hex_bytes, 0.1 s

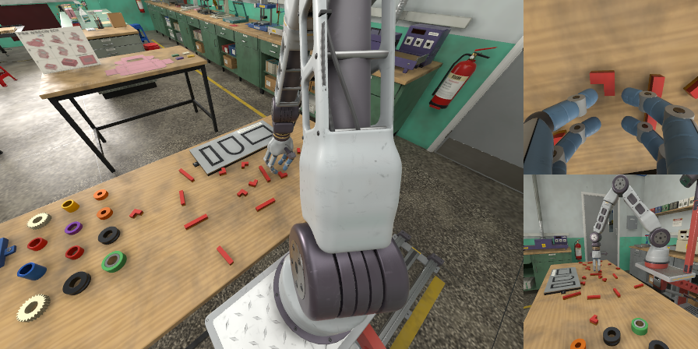R 67 538 542, -1 100 1, -89 -1 -45, 25, tips 18 -22 147, 18 20 147, -18 20 147, -18 -20 147. Base. Head -36 47. Camera 574, 0 74 68, 100 0 0

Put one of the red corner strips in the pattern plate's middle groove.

8047FE83F800800800DF08008157FF8007ED7FF8007ED7FF8008137FF800800800800800
